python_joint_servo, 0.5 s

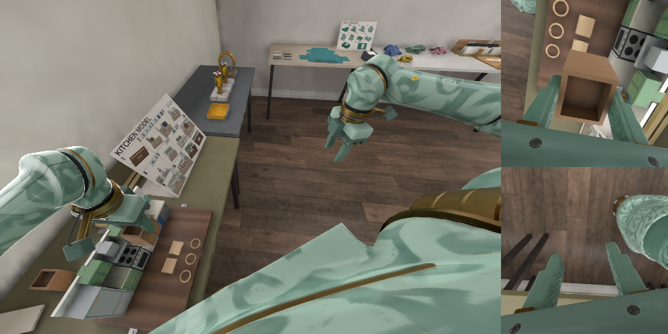R joints 120 92 -118 125 -127 110 -78, 312 -424 305, 0 0 -100, -97 26 0, 48. L joints 60 37 -63 124 126 -141 -78, 350 147 261, 0 1 -100, 50 87 1, 50. Torso joints 475. Base. Head -26 50. Camera 98 -34 668, 57 -28 -77, -44 -90 0
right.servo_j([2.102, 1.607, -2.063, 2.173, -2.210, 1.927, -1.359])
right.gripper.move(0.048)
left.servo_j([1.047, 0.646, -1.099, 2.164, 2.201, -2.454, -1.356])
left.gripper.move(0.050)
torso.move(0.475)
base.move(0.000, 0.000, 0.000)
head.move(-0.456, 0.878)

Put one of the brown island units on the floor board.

right.servo_j([2.102, 1.606, -2.063, 2.173, -2.210, 1.928, -1.359])
left.gripper.move(0.044)
base.move(0.000, 0.004, -0.038)
